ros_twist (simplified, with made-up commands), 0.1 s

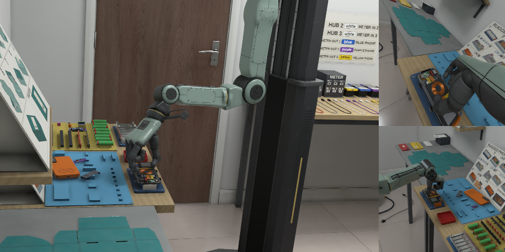R 523 59 47, -3 11 -99, 97 26 0, 36, tips 20 18 136, 20 94 137, 8 53 89, -13 49 80. Camera 1319 1510 705, -53 -80 -29, -85 53 9

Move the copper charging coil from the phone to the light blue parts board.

twist: {linear: {x: -0.008, y: 0.001, z: 0.006}, angular: {x: -0.04, y: 0.00, z: -0.74}}
gripper: {position: 0.036}
thumb: {thumb_x: 0.000, thumb_y: 0.000, thumb_z: 0.000}
index: {index_x: 0.000, index_y: 0.000, index_z: 0.000}
middle: {middle_x: 0.000, middle_y: 0.000, middle_z: 0.000}
ring: {ring_x: 0.000, ring_y: 0.000, ring_z: 0.000}
